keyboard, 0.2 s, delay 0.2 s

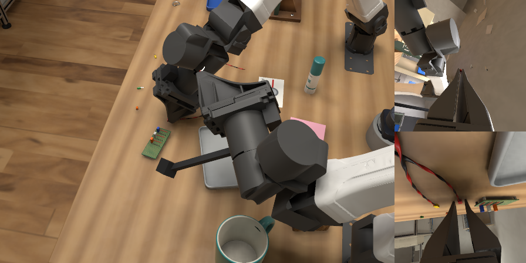R -51 646 540, -64 77 -7, 11 -1 -99, 15. L 8 415 420, -18 -18 97, -36 -90 -23, 4. Camera 659, 0 79 61, 100 0 0

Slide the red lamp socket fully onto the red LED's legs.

R> a1 w1 x15 L> x4
